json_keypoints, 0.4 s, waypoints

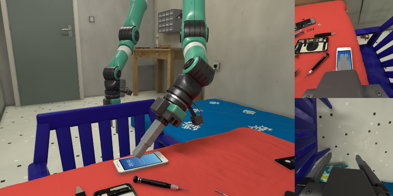R 274 19 413, 0 0 -100, 0 -100 0, 80. L 389 475 521, 67 -5 -74, -9 -100 0, 0. Base. Camera 604 889 759, -49 -84 -22, -86 50 0
{"right": {"points": [274.2, 18.6, 533.1, 274.3, 68.5, 413.1, 274.3, -31.5, 413.1]}, "left": {"points": [308.1, 481.6, 609.9, 387.7, 465.1, 521.1, 389.5, 485.0, 521.2]}, "base": [0.0, 0.0, 0.000]}

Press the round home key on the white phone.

{"right": {"points": [274.9, 19.4, 533.2, 275.0, 69.4, 413.2, 275.0, -30.6, 413.2]}, "left": {"points": [299.4, 479.8, 607.7, 382.0, 466.3, 521.2, 382.8, 486.3, 521.2]}, "base": [0.1, 0.0, 0.000]}
